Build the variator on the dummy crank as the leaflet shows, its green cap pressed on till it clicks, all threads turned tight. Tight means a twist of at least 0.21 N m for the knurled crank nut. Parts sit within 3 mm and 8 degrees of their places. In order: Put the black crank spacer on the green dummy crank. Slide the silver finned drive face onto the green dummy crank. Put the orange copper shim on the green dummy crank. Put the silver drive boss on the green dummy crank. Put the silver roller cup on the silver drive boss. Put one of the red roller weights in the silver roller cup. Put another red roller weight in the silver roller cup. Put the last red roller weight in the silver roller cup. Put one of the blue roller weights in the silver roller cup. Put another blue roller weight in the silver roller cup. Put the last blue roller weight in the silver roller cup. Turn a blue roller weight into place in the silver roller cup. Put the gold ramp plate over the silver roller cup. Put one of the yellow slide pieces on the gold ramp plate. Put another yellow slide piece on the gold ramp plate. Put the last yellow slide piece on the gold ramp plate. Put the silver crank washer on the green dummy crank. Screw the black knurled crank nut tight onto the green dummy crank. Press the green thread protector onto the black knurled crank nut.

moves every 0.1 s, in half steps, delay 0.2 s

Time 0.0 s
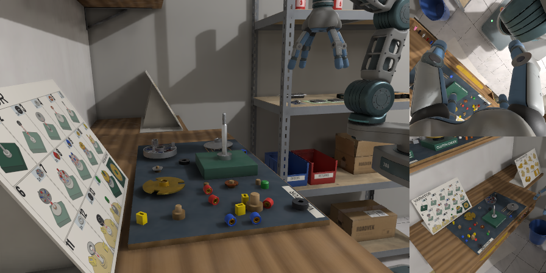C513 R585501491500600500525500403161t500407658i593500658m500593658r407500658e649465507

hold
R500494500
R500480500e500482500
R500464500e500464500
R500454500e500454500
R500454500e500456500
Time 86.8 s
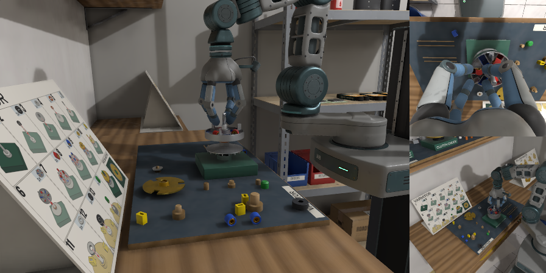C513 R508533454500600500445500416035t500473658i526500657m500527658r475500657e574450479

R513486401
R515504388502502499500m500499500
R516520390500502500500
R516534394
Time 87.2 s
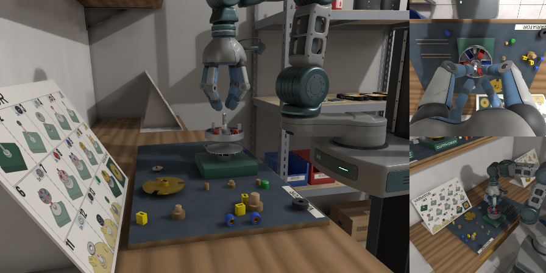C513 R510524442500600500444500417030t500475658i524500657m500525658r476500657e573451475

R516544399499502498500
R514550400499504498500
R513554401498504501500
R514554403
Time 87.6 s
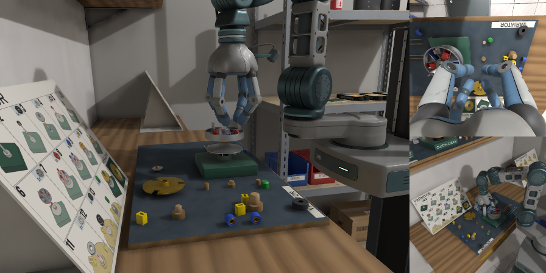C513 R513529422500600501443501418030t500476658i524500657m500524658r476500657e567450464

R515554404498502501500
R514556403
R515554404498502501500
R513552410498502501500
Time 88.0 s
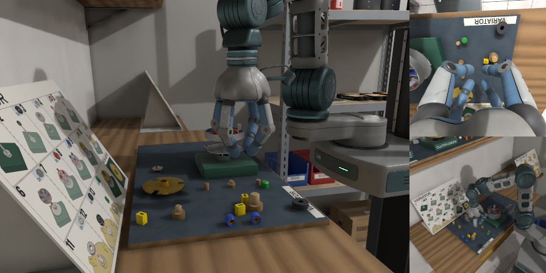C513 R516542398500600501441501419030t500476658i524500657m500524658r476500657e560451448

R510546425498502501500
R506540446
R503530469
R502520487
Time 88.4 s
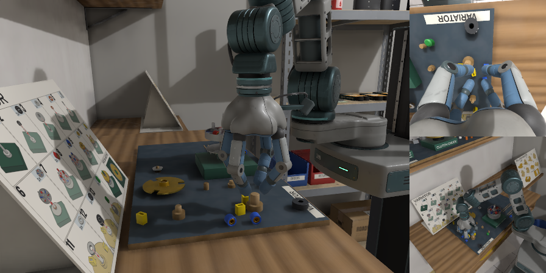C513 R519553379500600501440501420030t500476658i524500657m500524658r476500657e555455431

R498510497
R498504501
hold
hold
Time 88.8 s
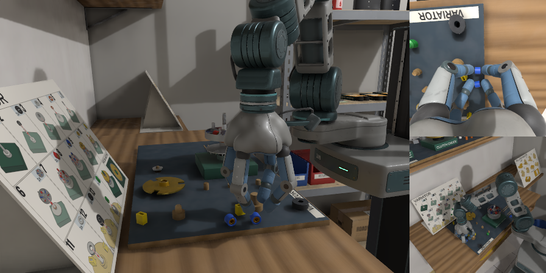C513 R520558375500600501440501420030t500476658i524500657m500524658r476500657e554457426

hold
hold
R500512500t500503499i498500499m500497499r503500499
R501526502t500505498i494500498m500493498r506500498
R501530502t500502499i499500499m500498499r502500499
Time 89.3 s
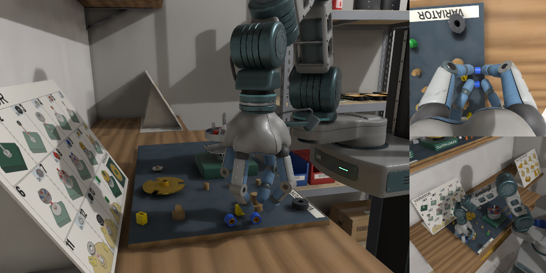C513 R519558375500600500440500420030t500476658i524500657m500524658r476500657e554456427

R501524502t500503499i495500499m500495498r505500498
R500512500t500499500i501500500m500500501r499500500
Rt500502499i497500499m500496499r503500499
R500500500m500497499r503500499
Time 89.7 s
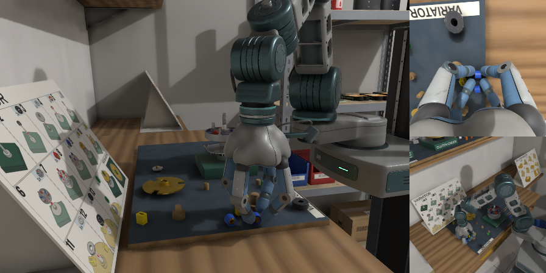C513 R520563375500600501440500420022t500479656i521500656m500520656r480500656e553458425

hold
hold
hold
hold
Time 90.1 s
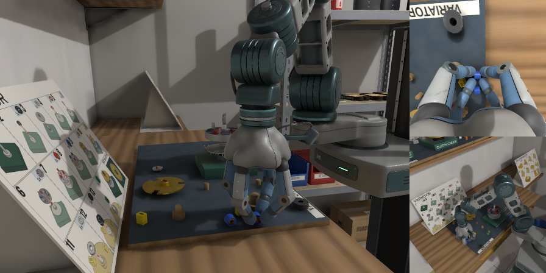C513 R520564375500600500440500420018t500480656i519500655m500517656r482500655e552458424

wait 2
R500496500
R500482500
R499464507500502500500
R492444534500506500500i499500500
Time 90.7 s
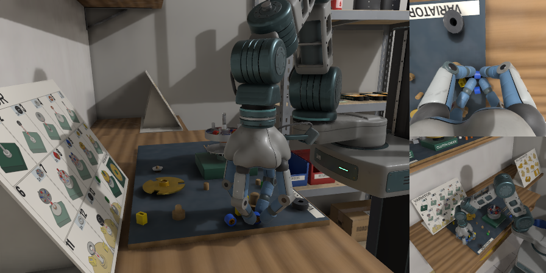C513 R520564375500600500440500420017t500481656i519500655m500517655r483500655e553458424

R483432567500508500500t500501502i500500503m500500503r499500503
R479428588500512500500
R477430598500514500500t500502501i499500502m500499502r500500502
R477430601502516499500t500504500i496500500m500496500r504500500e523486588
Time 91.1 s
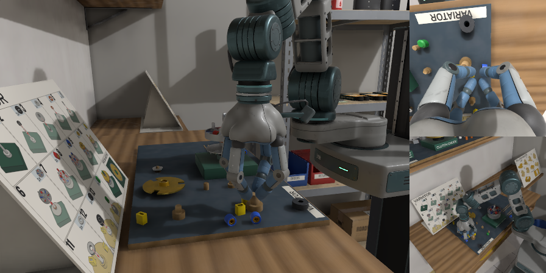C513 R518553382500600500437500422016t500481656i518500656m500516656r483500655e556454434

R477434598502518499500t500505500i494500500m500494500r505500500
R484458562
R496486521t500505500i495500500m500495500r504500500
Rt500505500i495500500m500494500r505500500
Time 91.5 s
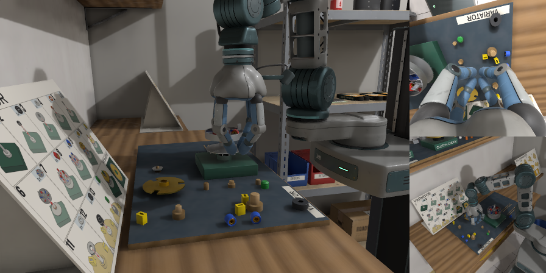C513 R514539400499600500429499429012t500484657i517500657m500515658r484500657e561451452

Rt500505500i494500500r505500500
Rt500506500i493500499r506500500
R500500500t500493499i506500499m500508498r494500499
Rt500489498i513500498m500514498r488500498
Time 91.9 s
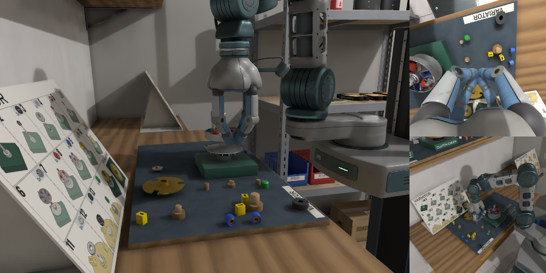C513 R512536405500600500427500431003t500489658i513500659m500511659r487500658e562451454

Rt500488498i512500498r488500498
Rt500491500
hold
hold
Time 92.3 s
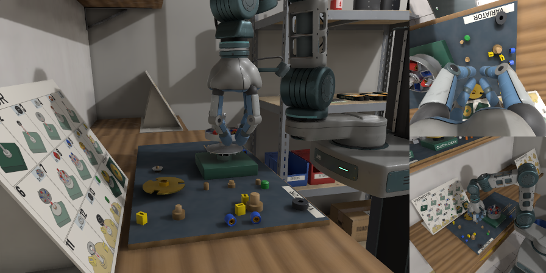C513 R512536405500600500427500431022t500480657i521500658m500521658r479500657e562451454

hold
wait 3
R499506489500498500500r501500500
R497516474500496500500
R494530448500488500500
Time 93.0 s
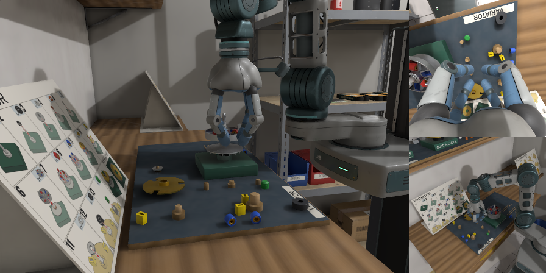C513 R512536405500600500427500431030t500476657i524500657m500524658r475500657e562451454

R492540429500478500500
R489548416500470500500
R489550412498466501500
R490550418498468501500
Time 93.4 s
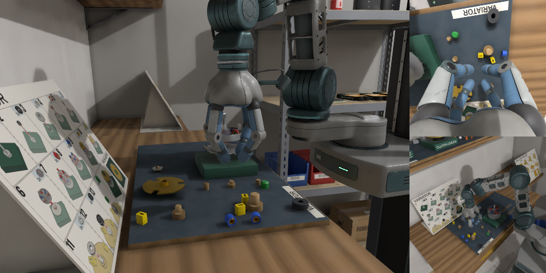C513 R511543393500600501436501423030t500475657i524500657m500524658r476500657e557452445

R492546429498472501500
R494538448498482501500
R495530466498490501500
R497522483
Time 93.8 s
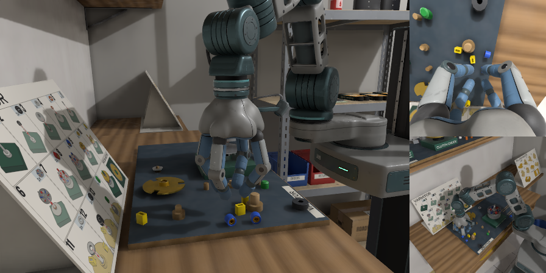C513 R509553377500600501454501411030t500475657i524500657m500524658r476500657e550457430

R499514494
R500506500500500500500
hold
R500500500
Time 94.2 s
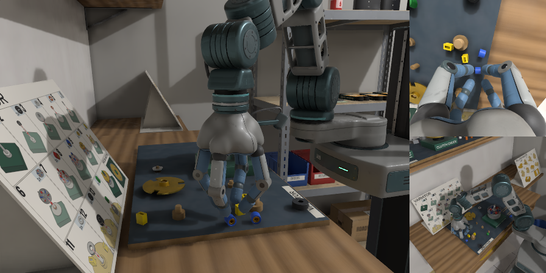C513 R508558373500600500457500410030t500475657i524500657m500524658r476500657e548460425

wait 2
R500512500500496500500t500502499i496500499m500496499r503500499
R500526500500492500500t500507497i489500496m500489495r510500496
R500530500t500503499i495500498m500495498r504500498
R500524500t500507497i490500495m500489495r510500495
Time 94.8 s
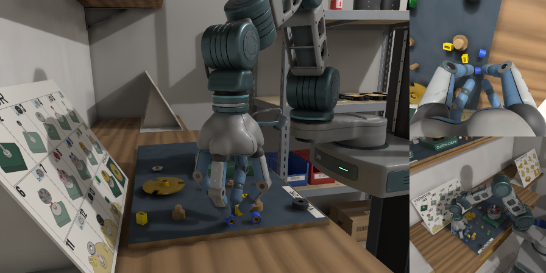C513 R508559373500600500458500409030t500476657i524500657m500524658r477500657e547460424

R501514502t500499501i500500501m500501501r499500501
Rt500502499i495500498m500496498r504500498
Rt500499500i499500500m500499500r501500500
Rt500497502i506500503m500506503r494500503
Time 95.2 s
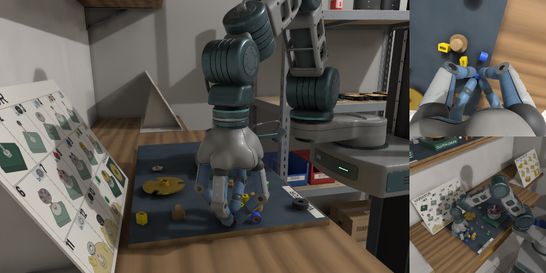C513 R508564373500600500460500408015t500482655i516500654m500516654r484500654e546462423

Rt500500502m500507503r493500503
hold
Rt500503501
R500498500t500504501
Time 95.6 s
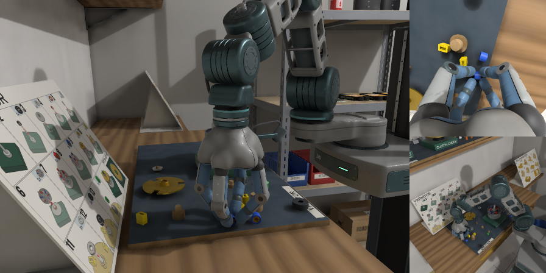C513 R509564373500600500460500408019t500480656i518500656m500518656r482500655e546462423

Rt500504500
Rt500506500
Rt500506500
Rt500501500i499500500
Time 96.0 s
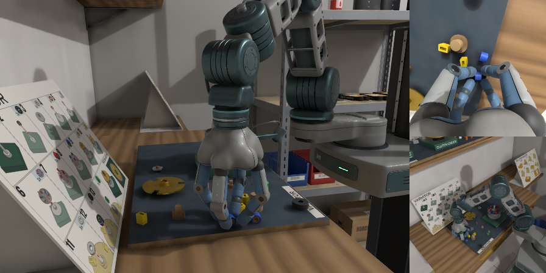C513 R509564373500600500460500408021t500483658i522500658m500522657r477500657e546462423

Rt500502498i494500498m500495498r504500499
Rt500502497i493500497m500492497r506500498
Rt500504498i493500497r506500498
hold
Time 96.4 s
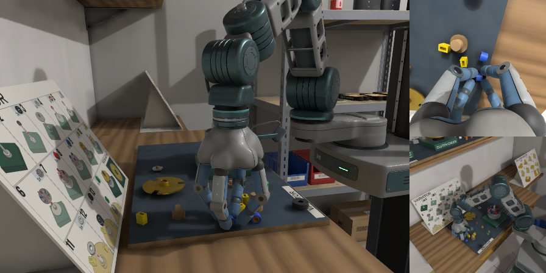C513 R508564373500600500460500408018t500487658i521500657m500523657r478500657e546462423

R500498500t500503499i499500500m500495499r501500500
R500482500i500500501m500496499
R499462503i501500501
R497432515500508500500t500502499m500495498
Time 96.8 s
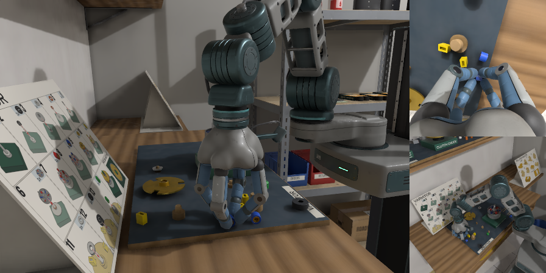C513 R508564373500600500460500408016t500487657i516500655m500521657r482500656e546462423

R498408529500518500500i499500499
R498394540500528500500
R496390546500532500500
R496392553500536500500i498500499m500494497r501500499
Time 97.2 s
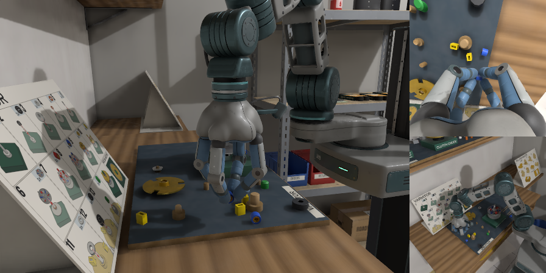C513 R508550376500600500455500411015t500487657i516500656m500521657r482500656e550458429

R494400563502540499500t500503498m500493497r502500499
R493424585502542499500
R492452603501540497500t500503499
R490478616501536497500
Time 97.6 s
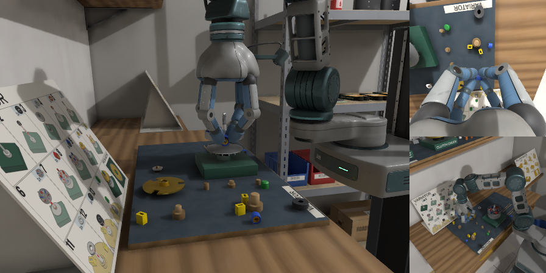C513 R507527388499600500433499426015t500487657i515500655m500521657r482500655e556453441

R488494622502532499500
R488500622502526499500
R490500621502518499500
R490500621
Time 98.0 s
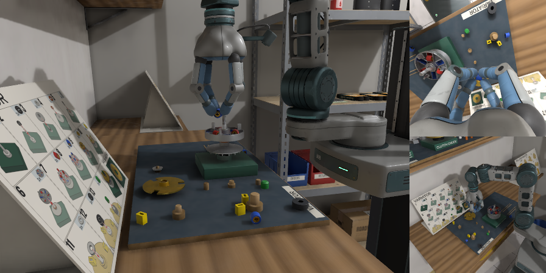C513 R506521408500600500417500444015t500487657i515500655m500521657r483500655e563450455

R489504619
R491522606e514500549
R492542587
R495554551
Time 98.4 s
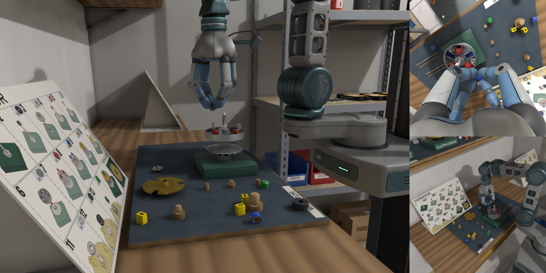C513 R503521437500600500412500453015t500487657i515500655m500521657r483500655e569450467

R498554517
R500540500
R501522497
hold
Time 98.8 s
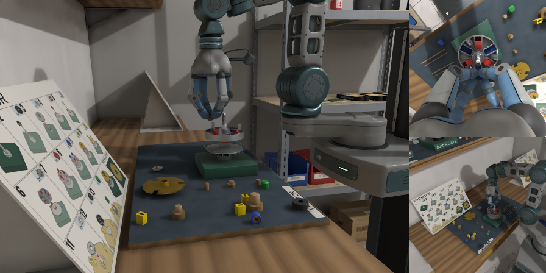C513 R502532449500600500412500453015t500487657i515500655m500521657r483500655e568450472

R502502499
R500500500
hold
hold
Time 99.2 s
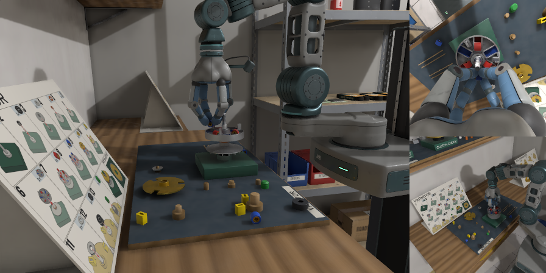C513 R502535449500600500412500453015t500487657i515500655m500521657r483500655e568450472

R504510500500494500500
R508518502500488500500
R506518503500490500500
R503514501
R500508500t500502499i501500501m500495498r500499500
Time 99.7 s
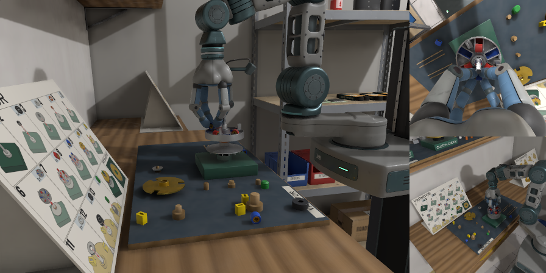C513 R503536449500600500413500451015t500487657i515500655m500521657r483500655e568450472

Ri503500502
Rt500503499m500494497r501500500
Ri502500502m499493497r502500499
Rt500503498m499493497
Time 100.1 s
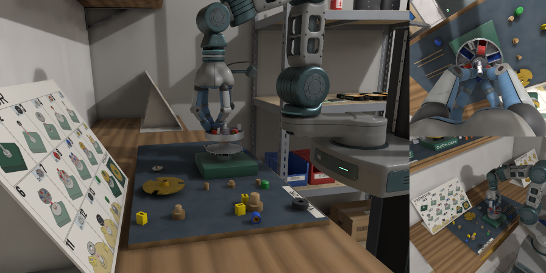C513 R503538449500600500415500448015t500487657i514500654m500521657r482500656e568450472

Rt500502498i502500501m499495498
Rt500501499i501500500m500498499r501500500
Rt500499500m500501500r498500500
Rt500497501i504500501m500503500r496500501
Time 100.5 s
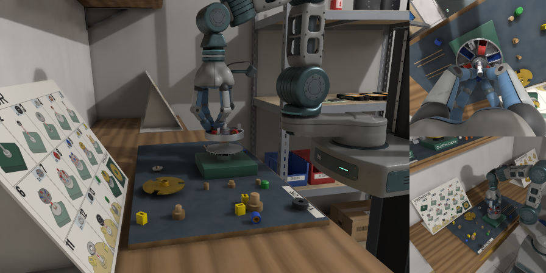C513 R503538449500600500415500448015t500487657i514500654m500521657r483500655e568450472

Rt500495501i505500501m500504500r495500500
Rr497500500
Rt500497500i505500502m500499500r502500500
Rt500498500i506500502m500496500
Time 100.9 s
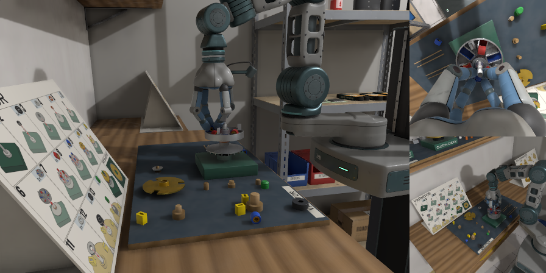C513 R503538449500600500415500448020t500485657i514500653m500523657r480500656e568450472

Rm500496500
Rt500498500i507500503
Ri507500503
Ri508500504
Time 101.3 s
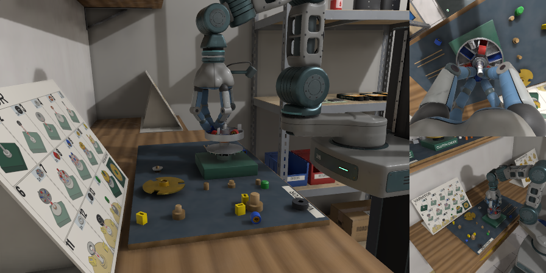C513 R503538449500600500415500448020t500483657i516500653m500522657r481500656e568450472

hold
Rt500499501i508500504
Ri509500504
R500502500t500493501i512500505m500502500r498500500
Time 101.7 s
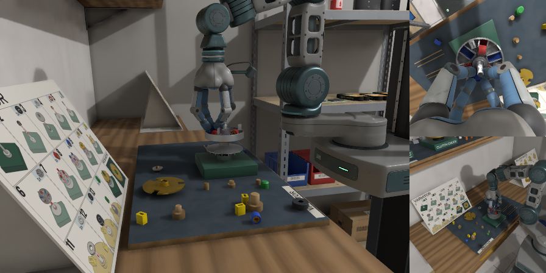C513 R503538450500600500415500448020t500482657i517500653m500521657r481500656e568450472

R500490500t500491501i516500506m500503500r496500501
R502472499t500491501i518500506r496500501
R503446501t500493500i511500503r496500501
R507426508500502500500t500500499i496500500
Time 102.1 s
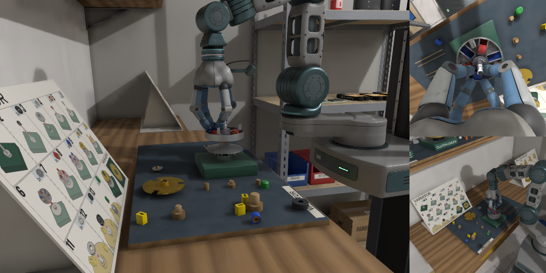C513 R503537450500600500415500448025t500478657i524500656m500522657r480500656e568450472

R527440535500512500500t500503500i491500499
R553466564500522500500t500504500i491500498
R568486583500530500500
R572498586500536500500
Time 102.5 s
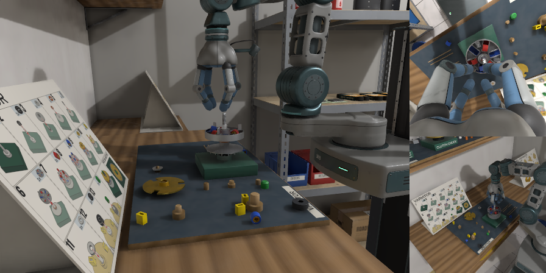C513 R506525452500600500413500451031t500474657i529500659m500524657r477500657e574450475

R568518583499540498500
R561540576499542498500
R542572550501542497500
R520594523502540499500
